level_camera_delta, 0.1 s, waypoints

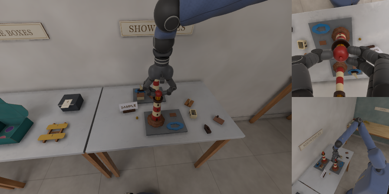R 66 400 440, 1 100 1, -100 1 9, 30, tips 0 -28 158, 15 25 160, -15 25 160. Base. Camera 650, 0 69 72, 100 0 0

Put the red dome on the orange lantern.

R499502500499501501486t500504498i500497499m500496499 B500501500
